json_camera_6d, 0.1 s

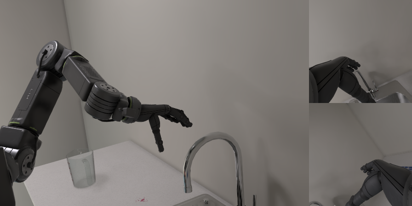R -48 221 591, 51 -14 85, 86 -2 -52, 81, tips 13 -10 103, 18 89 104, 3 90 105, -11 90 102, -24 88 86. L 50 81 912, 55 81 19, -70 57 -42, 81, tips 13 10 103, 18 -89 104, 4 -90 105, -10 -90 102, -23 -85 87. Camera 733, -11 -96 -25
{"right": {"position": [-0.048, 0.221, 0.591], "rotation": [-0.088, -0.990, -0.109, 0.856, -0.019, -0.517], "gripper": 0.081, "thumb": [0.013, -0.010, 0.103], "index": [0.018, 0.089, 0.104], "middle": [0.003, 0.090, 0.105], "ring": [-0.011, 0.090, 0.102], "little": [-0.024, 0.088, 0.086]}, "left": {"position": [0.050, 0.081, 0.912], "rotation": [0.449, -0.096, -0.888, -0.704, 0.574, -0.418], "gripper": 0.081, "thumb": [0.013, 0.010, 0.103], "index": [0.018, -0.089, 0.104], "middle": [0.004, -0.090, 0.105], "ring": [-0.010, -0.090, 0.102], "little": [-0.023, -0.085, 0.087]}}

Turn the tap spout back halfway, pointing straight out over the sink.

{"done": true}
